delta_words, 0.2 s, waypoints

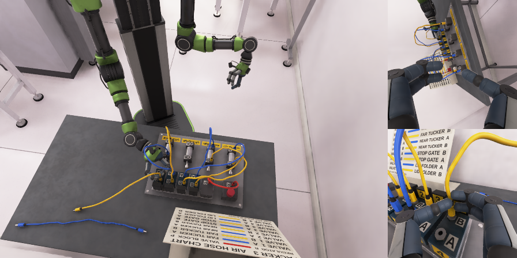R -132 969 312, 32 7 -94, -94 -8 -33, 0, tips 0 -9 126, 12 5 133, -12 9 130. L 220 891 793, -53 38 -76, 40 90 17, 31, tips 0 24 129, 12 -24 130, -12 -24 130. Base. Camera 1073, 2 86 51, 100 -2 0

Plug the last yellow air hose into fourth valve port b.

R left 1 down 11 away 3 tipaway 0t500512493i500487490m500489493 L near 1 open 1t500500500i500500500m500500500 B500500500
